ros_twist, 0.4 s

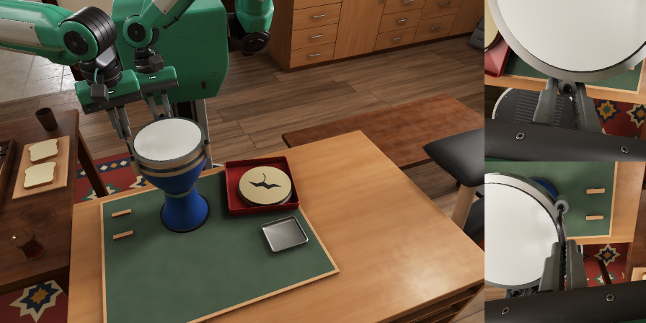R 503 -127 333, 0 0 -100, 22 -98 0, 4. L 386 -50 270, 34 3 -94, 7 -100 0, 17. Base. Camera 1113 7 753, -72 14 -68, 23 97 -4

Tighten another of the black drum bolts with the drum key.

right_twist: {linear: {x: 0.035, y: 0.081, z: 0.018}, angular: {x: 0.00, y: 0.00, z: 0.69}}
right_gripper: {position: 0.000}
left_twist: {linear: {x: 0.000, y: 0.000, z: 0.000}, angular: {x: 0.00, y: 0.00, z: 0.00}}
left_gripper: {position: 0.000}
cmd_vel: {linear: {x: 0.000, y: 0.000}, angular: {z: 0.000}}
